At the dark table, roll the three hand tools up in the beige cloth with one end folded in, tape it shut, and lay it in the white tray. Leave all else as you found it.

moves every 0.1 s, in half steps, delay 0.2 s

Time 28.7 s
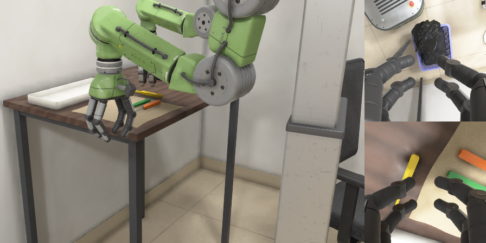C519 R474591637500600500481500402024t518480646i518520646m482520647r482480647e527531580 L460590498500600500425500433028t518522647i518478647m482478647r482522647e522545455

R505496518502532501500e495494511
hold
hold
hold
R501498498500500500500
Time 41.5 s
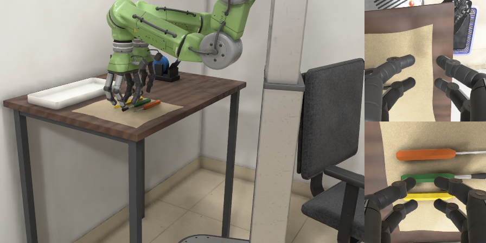C519 R468594617501600500445500416024t518480647i518520647m482520646r482481646e542534636 L460590567500600500438500421028t518522647i518478647m482478647r482522647e528544537

R491500504t500498500i500502500m500502500r500497500
R478502512
R460504524
R445506532
R438512534499498502500
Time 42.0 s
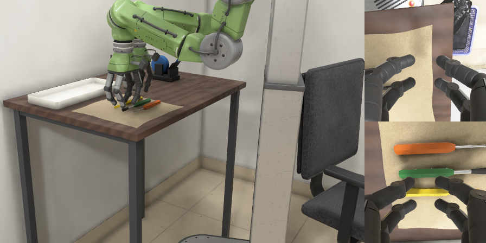C519 R465594618501600500445500416027t518479647i518522647m482522646r482478646e540534636 L460590567500600500438500421028t518522647i518478647m482478647r482522647e528544537

R443520531
R460528524
R480532513
R502528501
R515518492
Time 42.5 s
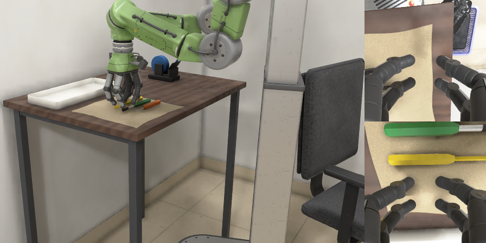C519 R451600626501600499446500416027t518478647i518522647m482522646r482478646e528535634 L459590567500600500438500421028t518522647i518478647m482478647r482522647e529544537

R525508486
R528502483
R528500481
R528500481
R528498481
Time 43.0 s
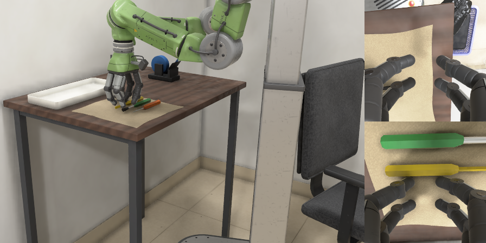C519 R455603623500600500446500416027t518478647i518522647m482522646r482478646e531536634 L460590567500600500438500421028t518522647i518478647m482478647r482522647e529544537

R528498483
R527500485
R522498488
R510488493
R499480498
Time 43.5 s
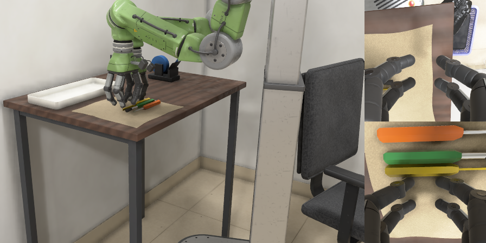C519 R462603619500600500446500416027t518478647i518522647m482522646r482478646e537536635 L460590567500600500438500421028t518522647i518478647m482478647r482522647e528544537

R476474491
R456472481
R435478460
R421488444
R413494435
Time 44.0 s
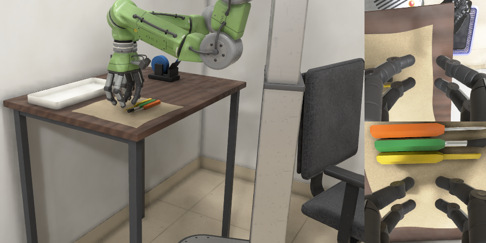C519 R456598615500600500446500416027t518478647i518522647m482522646r482478646e533535634 L460590567500600500438500421028t518522647i518478647m482478647r482522647e528544537

R413496433 L503504497500498500500
R414496431 L510514493500494500500
R417498434 L516524488500490500500
R430508446 L521538485500490500500
R449520460 L521548485500490500500
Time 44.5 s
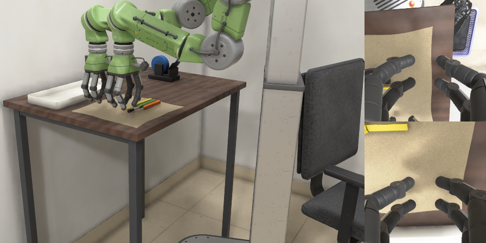C519 R433597598501600500446501416027t518478647i518522647m482522646r482478646e508529624 L461592566500600500440500420028t518522647i518478647m482478647r482522647e530545536

R471530477 L515548490500492500500
R490532491 L507540496
R500526500 L504526501
R503514503 L504514501
hold
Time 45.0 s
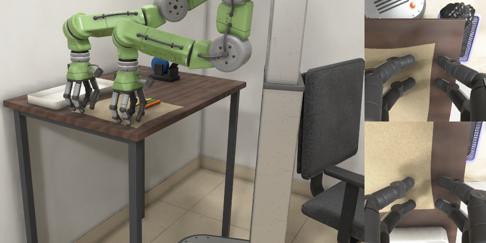C519 R423603590501600500446500416028t518478647i518522647m482522646r482478646e494523617 L464604563500600500446500416028t518522647i518478647m482478647r482522647e535545534

hold
hold
R500500500
Rt500499500
Rt500503500i500497500m500498500r500502500 Lt500496499i500502500m500502500r500497500
Rt500505500i500495500m500495500r500504500 Lt500494499i500504500m500505500r500495500
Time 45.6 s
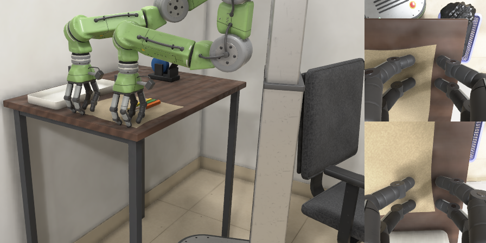C519 R423604591500600500446500416027t518478647i518522647m482522646r482478646e493523617 L464604563500600500446500416028t518522647i518478646m482478646r482522647e535545534

Lt500494500
Rt500505500i500495500m500495500r500504500 Lt500496500i500504500m500504500r500495500
R502500501t500505500i500495500m500495500r500504500 Lt500496500i500504500m500504500r500495500
Rt500505500i500495500m500495500 Lt500495500i500504500m500504500r500495500
Rt500505500i500495500m500495500r500504500 Li500504500m500504500r500495500
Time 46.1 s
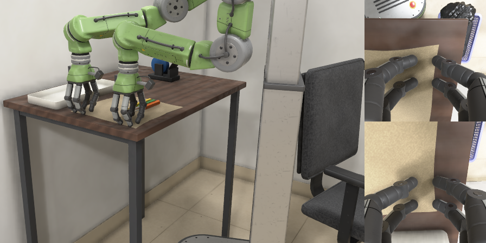C519 R423604591500600500446500416018t518483647i518517647m482517646r482481646e493523617 L464604563500600500446500416018t518516647i518482646m482482646r482517647e535545534

Rt500505500i500495500m500495500r500504500 Lt500496500i500504500m500504500r500495500
Rt500505500i500495500m500495500r500504500 Lt500495500i500504500m500504500r500495500
Rt500505500i500495500m500495500r500504500 Lt500495500i500504500m500504500r500495500
Rt500505500i500494500m500495500r500504501 Lt500495500i500504500m500504500r500495500
Rt500505500i500494500m500495500r500504501 Lt500495500i500504500m500504500r500495500
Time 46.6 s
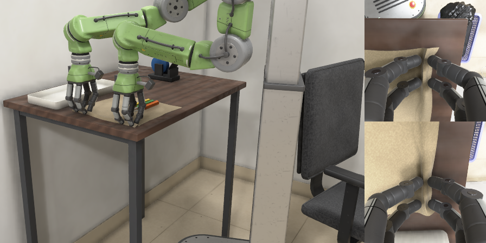C519 R423604591500600500446500416004t518491647i518511647m482510647r482487646e493523617 L464604563500600500446500416006t518509646i518487646m482488646r482511647e535545534

Rt500506500i500493499m500495500r500505500 Lt500495500i500504500m500504500r500495500
Rt500501499i500497499m500494500r500506500 Lt500494500i500505500m500504500r500495500
Rr500507499 Lt500497499m500505500r500494499
Rr500508499 Lt500498498i500501499m500506499r500494499
Rt500508497i500490496m500491496r500509496 Lt500498498m500507499
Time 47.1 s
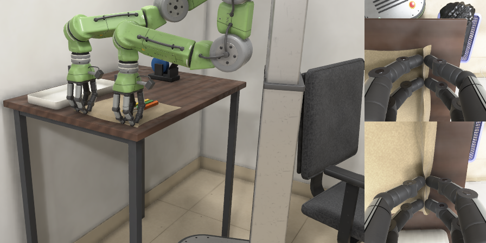C519 R423604591500600500446500416000t518492648i518508648m482506648r482490648e493523617 L464604563500600500446500416000t518505648i518489648m482491647r482506648e535545534

Rt500515494i500481491m500482490r500518491 Lt500492497i500508497m500508497r500491496
Rt500521490i500473485m500473483r500527484 Lt500486494i500518492m500517491r500481490
Rt500521489i500472484m500472483r500528484 Lt500481490i500527487m500526485r500473484
Lt500480489i500528485m500527484r500472483
R503496503 L505498504
R507488506 L507490506
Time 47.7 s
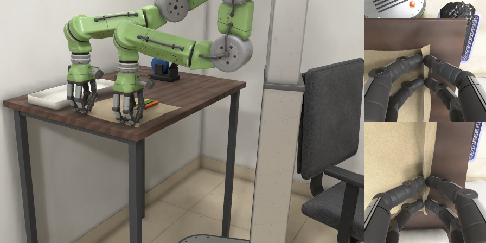C519 R423604591500600500446500416000t518493648i518508648m482505648r482491648e493523617 L464604563500600500446500416000t518504647i518489647m482492647r482506648e535545534

R509474513498500501500 L511474514498500501500
R517466522494500505500 L517464522494500505500
R523462534487500509500 L525462534487500509500
R531468544482500511500 L530466546482500511500
R535480552480500513500e572536546 L536480554480500513500
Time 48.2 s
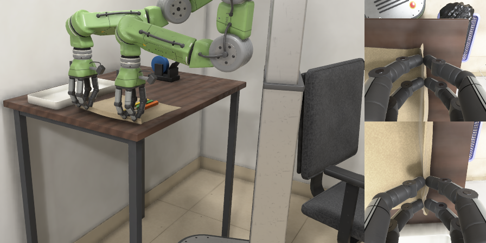C519 R425600593499600498446497416000t518493647i518508648m482505648r482491648e498525620 L465600566499600498446498416000t518504647i518489647m482492647r482506648e535545533

R534496554478500512500e573538544 L536496556480500513500
R531512551480500513500 L533512551480500513500
R529524544482500511500 L529522544483500510500
R525528536488500507500 L525528536490500507500
R521526527493500504500 L521526529494500505500
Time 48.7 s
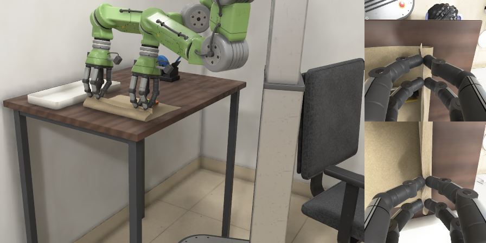C519 R432596605487597480448476418000t518493647i518508648m482505648r482491648e516534631 L473596578487597480447476418000t518504647i518489647m482492647r482506648e529545531

R514520517 L515520519
R508514509 L510512509
R503506503
hold
hold
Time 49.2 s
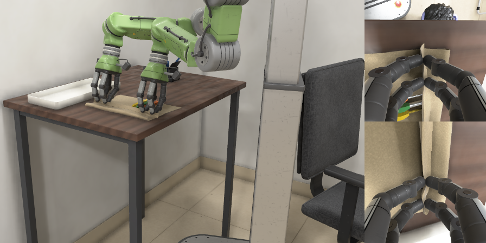C519 R437602611484595474449469420000t518493647i518508648m482505648r482491648e523537634 L478602585483595474449469420000t518504647i518489647m482492647r482506648e526546534

L502500501
Rm500473484r500527485 Lt500481489i500527486m500526485r500473484
Rt500512493i500481489m500483489r500518489 Lt500489493i500519490m500517490r500482489
Rt500497497i500499496m500502496r500501496 Lt500506498i500502497m500500497r500501496
R502500501t500486499i500512499m500515499r500489499 Lt500517499i500490499m500488499r500514499
Rt500484500i500515500m500517500r500486500 Lt500518500i500487500m500486500r500517500
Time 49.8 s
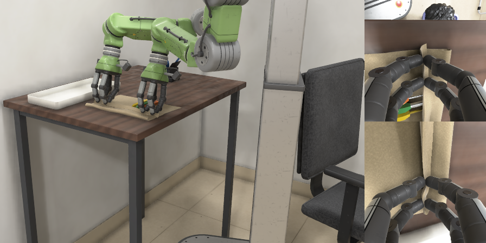C519 R437602611484595474449469420000t518493647i518508648m482505648r482491648e523537634 L478602585483595474448469420000t518504647i518489647m482492647r482506648e526546534

Ri500515501m500516501r500486501 Lm500486501r500516501
Rt500496500i500507500m500507500r500494500 Lt500505501i500494501m500493501r500507501
Ri500502500m500502500r500498500 Lm500498500r500502500
R502498501502500501500 Lt500499500
R503498503507500496500 L504500501507500496500
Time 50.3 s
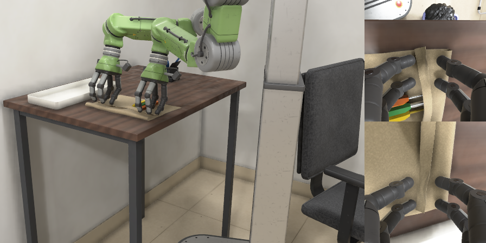C519 R437602611484595474449469420028t518477646i518522646m482522646r482478646e523537634 L478602585483595474448469420029t518523647i518478646m482478646r482522646e526546534

R507500506515500490500 L507502506515498490500
R509502511525498484500 L509502511526498483500
R512502516533498480500 L512502516533498478500
R515500521530500482500 L515502521528500481500
R518498524520500487500 L519500526520500489500
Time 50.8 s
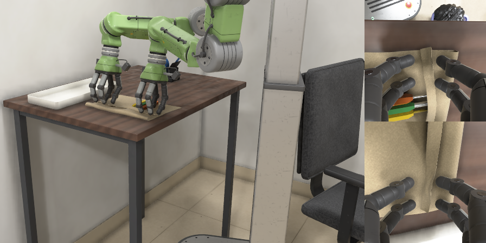C519 R438603613490598484447481417028t518478646i518522646m482522646r482478646e520536633 L479603587490598484447482417028t518522647i518478647m482478646r482522646e527546532

R519490526 L519488528510500495500
R522480525503498497500 L518478524504502499500
R530464517502488501500 L511466514502512501500
R542460506500474500500 L504460499500526500500
R561464499500458500500 L500464487500542500500
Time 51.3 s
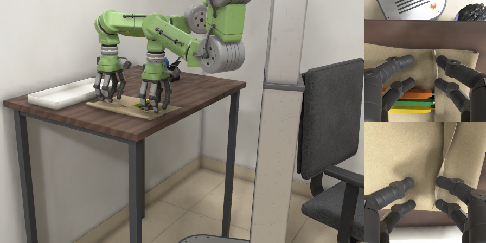C519 R442601620500600500447500415028t518478646i518522646m482522646r482478646e518534632 L483601594500600500446500416028t518522647i518478647m482478646r482522646e528546532

R577474493501444498500 L498474479500554500500
R586484490501436498500 L495484476498562499500
R587490488501434498500 L494490477498566499500
R586494485500434500500 L494494477500568500500
R584498483500434500500 L494496477500568500500
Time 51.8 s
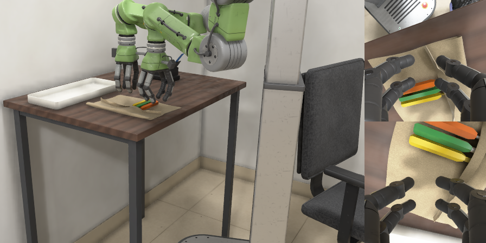C519 R459593620500600500485500401028t518478646i518522646m482522646r482478646e534535634 L483593590500600500418500443028t518522647i518478647m482478646r482522646e529545531

R581500478501434498500 L494498477499566502500
R577502472501434498500 L494500477499566502500
R573506469499434498500 L495504476500566500500
R572508467499434498500 L494508477500566500500
R566514467500438500500e534506533 L494514477500562500500e507496496
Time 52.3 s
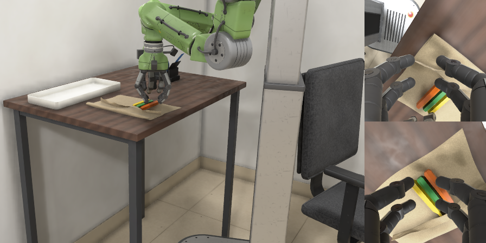C519 R480592615499600501544501410028t518478646i518522646m482522646r482478646e553535640 L481593584500600500400500501028t518522647i518478647m482478646r482522646e532543529

R557520469500446500500 L495520482499554502500
R540530478499464498500 L498530487499538502500
R523538486499478498500 L498536491500522500500
R509538492 L499536496500510500500
R503532497 L499532498
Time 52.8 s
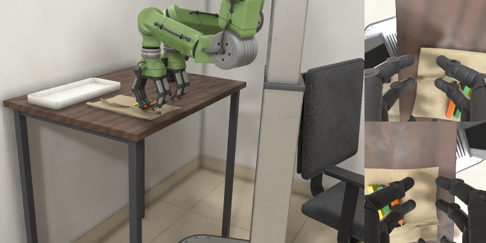C519 R496597607500600500582500443028t518478646i518522646m482522646r482478646e561535648 L479597579500600500413500549028t518522647i518478647m482478646r482522646e535543527

R502522501 L500524500
R500512500 L502512501
L502504501
hold
Rt500502499i500496499m500497499r500503499
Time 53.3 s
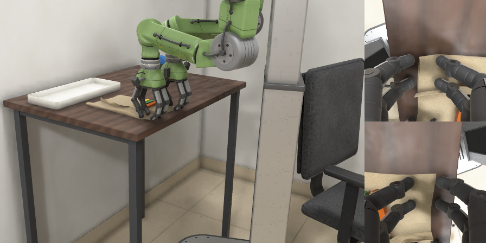C519 R497604606500600500585500447028t518478646i518522646m482522646r482478646e561537648 L479604579500600500415500553028t518522646i518478647m482478646r482522646e536543527

Rt500505499i500491498m500492498r500508498 Lt500501500i500501500
Rt500509497i500486495m500487496r500513496 Lt500498500i500503500m500502500r500498500
R500500500t500513495i500481492m500481493r500519493 Lt500496500i500505500m500504500r500496500
Rt500514495i500481492m500481492r500519492 Li500505500
Rt500497503i500505504m500505504r500495504 Lt500496500i500505500m500504500r500496500
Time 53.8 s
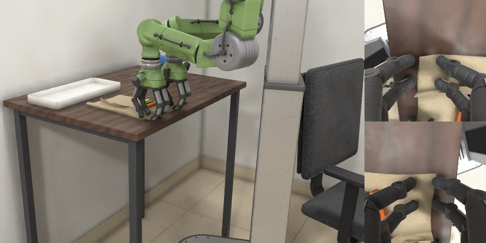C519 R497604606500600500585500447015t518483645i518514644m482516644r482484644e561537648 L479604579500600500415500553027t518521646i518478647m482478646r482522646e536543527

Rt500495505i500507507m500506506r500494506 Lt500496500i500505500m500504500r500496500
Rt500497504i500506506m500504505r500495505 Lt500496500i500505500m500504500
Rt500502501i500500502m500499502r500501502 Lt500496500i500505500m500504500r500496500
Rt500504500i500496500m500496500r500504500 Lt500496500i500505500m500504500
Rt500505500i500495500m500495500r500505500 Lt500496500i500505500m500504500r500496500
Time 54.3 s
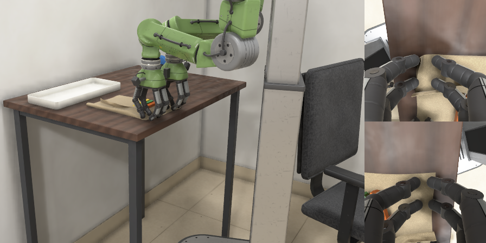C519 R497604606500600500585500447007t518487646i518510646m482512646r482488646e561537648 L479604579500600500415500553014t518515646i518485647m482484646r482517646e536543527

Rt500504500m500495500r500505500 Lt500496501i500505500m500504501r500496501
Rt500504500i500496500m500495500r500505500 Lt500496501i500505500m500504501
Rt500505500i500495500m500495500r500506500 Lt500496500i500505500m500505500r500496500
Ri500494500m500494500r500506500 Lt500494500i500506500m500506500r500495500
Rt500506499i500496499r500507499 Lt500499499i500507499m500506499r500495500
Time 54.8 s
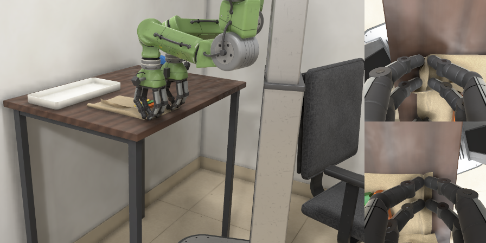C519 R497604606500600500585500447000t518492647i518506647m482506647r482492647e561537648 L479604579500600500415500553002t518509647i518491647m482489647r482512647e536543527

R502504501t500506498i500492497m500493497r500508497 Lt500499499i500508499m500506499r500495500
Rt500513494i500482491m500483491r500518491 Li500503498m500507499r500494499
Rt500517491i500474485m500474485r500527485 Lt500497499i500505498m500504499r500497499
Rt500519489i500472483m500472483r500529482 Lt500490496i500514493m500513493r500488494
Rr500529483 Lt500484493i500523488m500521488r500479489
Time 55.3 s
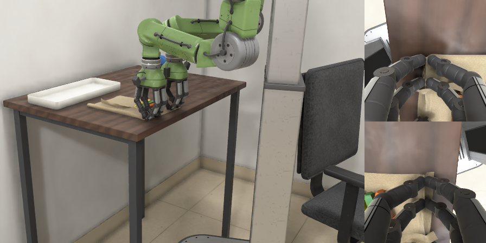C519 R497604606500600500584500447000t518495647i518505648m482505648r482494648e561537648 L479604579500600500415500553001t518510647i518493648m482493648r482509648e536543527

Rt500518490 Lt500481490i500528484m500527484r500473485
Rr500528483
R499498502 L500498500
R497492503 L498492499
R490480507 L491480504499500498500i500527484
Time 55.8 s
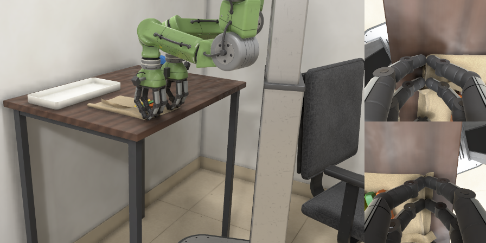C519 R497604606500600500584500447000t518496647i518505648m482505648r482495648e561537648 L479604579500600500415500553000t518509647i518494647m482493647r482509647e536543527

R482470511499500498500 L485468508
R472466517496500493500 L475466516495500494500
R470472518494500492500 L474474517494500492500
R480486511497500495500 L484486512
Rt500504499i500494497m500494497r500506497
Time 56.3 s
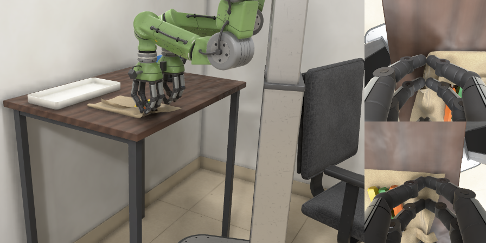C519 R494598608503600498585497447000t518496647i518505648m482504648r482495648e560536645 L476599581502600499415502553000t518509647i518494647m482493647r482508647e532543531

hold
Rt500503498i500496497m500497497r500504497
Rt500501499i500497498m500498498r500503498
Rt500502499
Rt500504498i500493497m500494497r500507497
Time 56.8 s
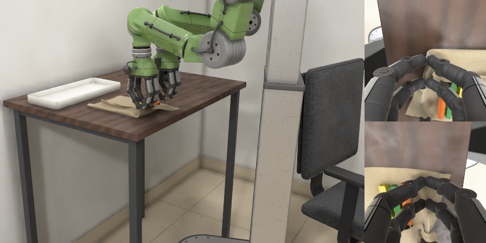C519 R491597610505600497584494447000t518495647i518507648m482506648r482493648e558536643 L474597582505600497415505553000t518509647i518494647m482493647r482508647e529543534

hold
hold
R507496496501500502500 L507504496501500502500
R515496490503500505500t500500499i500497498m500498499r500502498 L515508492503500505500
R525496484502500507500t500491500i500507499m500508500r500493499 L522516488505500506500
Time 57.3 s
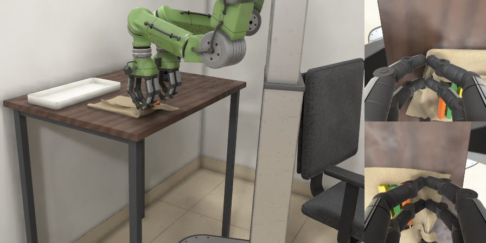C519 R491597610505600497584494447000t518495647i518507647m482506647r482494647e558536643 L474597582505600497415505553000t518509647i518494647m482493647r482508647e529543534

R532500482502500507500t500484500i500515500m500516500r500484500 L525522486505500506500
R532506482503500505500t500484500i500516500m500516500r500484500 L519522491
R528510483t500490500r500489500 L512520493501500502500
R520510487t500497500i500505500m500505500 L505516497
R510508493 L502512499
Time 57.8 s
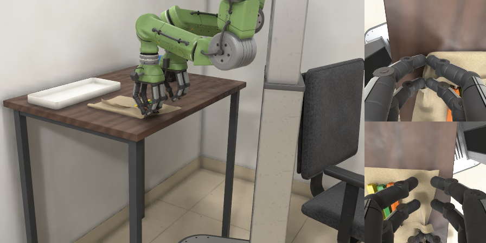C519 R497597606500600500585500447021t518481647i518518647m482518647r482482647e561535649 L479601580500600500415500553000t518509647i518494647m482493647r482508647e535543528

R505504497
Rt500501500i500499500m500499500r500501500 L501502498
hold
hold
R498504499
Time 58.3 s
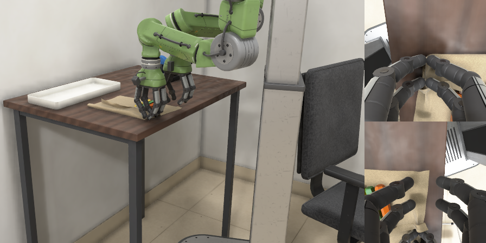C519 R500598605500600500585500447028t518478647i518522647m482522647r482478646e562535651 L479604579500600500415500553000t518509647i518494647m482493647r482508647e536543527

R494510500
R490516499
R487520500
R489520501
R494518500
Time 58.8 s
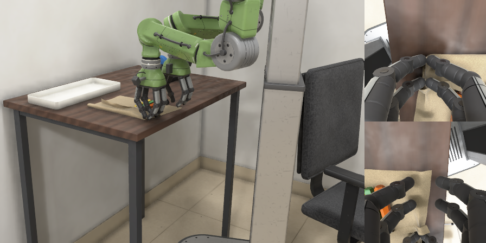C519 R499601604500600500585500447027t518478647i518522647m482522647r482478646e561536650 L479604579500600500415500553000t518509647i518494647m482493647r482508647e536543527

R498514499
R500508500
hold
hold
Rt500505500i500495500m500495500r500504500
hold
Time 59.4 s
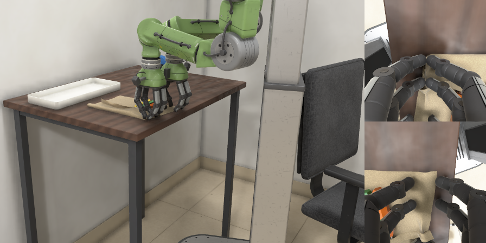C519 R497604605500600500585500447027t518478647i518522647m482522647r482478646e560537648 L479604579500600500415500553000t518509647i518494647m482493647r482508647e536543527

Rt500505500i500495500m500495500r500504500
Rt500505500i500495500m500495500r500505500
Rt500505500i500495500m500495500
Rt500505500i500495500m500495500r500505500
Rt500505500i500495500m500495500r500505500
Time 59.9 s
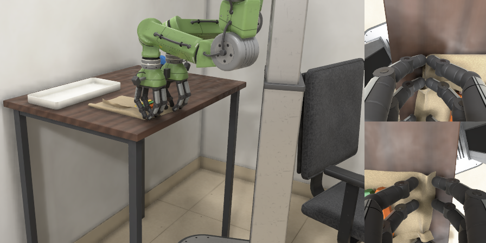C519 R497604605500600500585500447015t518485647i518516647m482516647r482484646e560537648 L479604579500600500415500553000t518509647i518494647m482493647r482508647e536543527

Rt500505500i500495500m500495500r500505500
Rt500505500i500495500m500495500r500505500
Rt500505500i500495500m500494500r500505500
Rt500505500i500495500m500494500r500505500
Rt500505500i500494500m500494500r500505500
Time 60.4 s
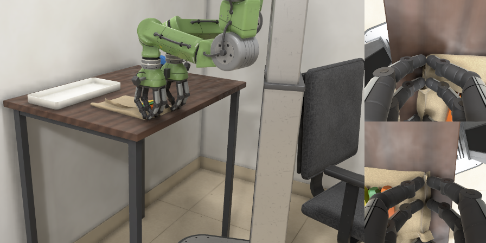C519 R497604605500600500585500447001t518493646i518509647m482508647r482490647e560537648 L479604579500600500415500553000t518509647i518494647m482493647r482508647e536543527

Rt500502499i500493499m500493499r500506499
Rt500501499i500497499r500507499
Rt500507497i500492496m500491496r500508496
Rt500514494i500483492m500482491r500518492
Rt500519491i500475486m500474485r500526486
Rt500520489i500472484m500472483r500528484
R499502502 L500498500
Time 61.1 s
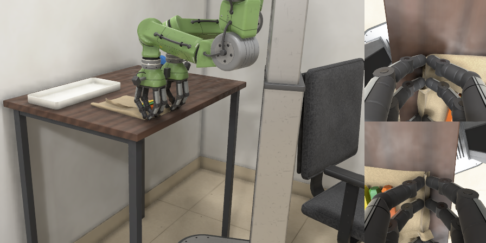C519 R497604605499600499585500447000t518493647i518508648m482506648r482491648e560537649 L479604579500600500415500553000t518509647i518494647m482493647r482508647e536543527

R497496503 L499492502
R492488506501500498500 L495486503
R485476510 L490478505499500498500
R475468516499500496500 L482472511497500495500
R467466522496500491500 L472470519494500492500
R457470527493500488500 L462472524491500489500
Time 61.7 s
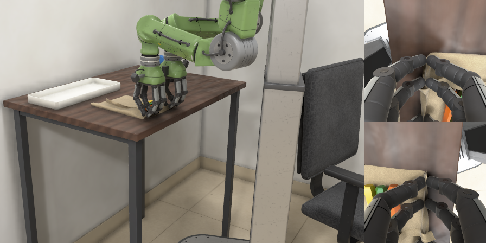C519 R495602606500600500585499447000t518494647i518508648m482506648r482491648e560536647 L478601580500600500415500553000t518509647i518494647m482493647r482508647e535543528

R451478532490500485500 L454478530490500485500
R452488530490500485500 L452488530490500483500
R455500526492500485500 L454500528492500485500
R462508522493500490500 L464508523493500490500
R474514517495500494500 L475514516495500494500
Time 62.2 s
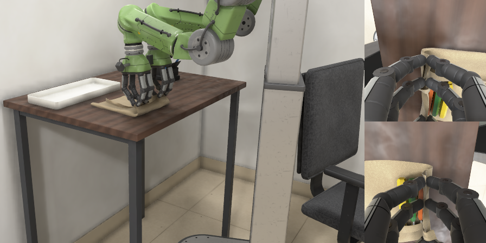C519 R485595613512599492584486447000t518494647i518508648m482506648r482491648e551536639 L468595586512599493416514552000t518509647i518494647m482493647r482508647e520543542

R486514511499500498500 L485514510499500498500
R494512505 L494510507
R498506501 L497504503
hold
L501500498
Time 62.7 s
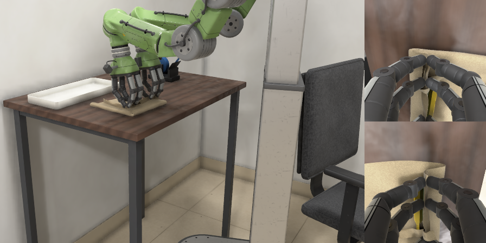C519 R478598617518598488583478448000t518495647i518509648m482506648r482491648e543537636 L462598590518598489417521552000t518509647i518494647m482493647r482508647e511542549

hold
hold
hold
hold
L504498499
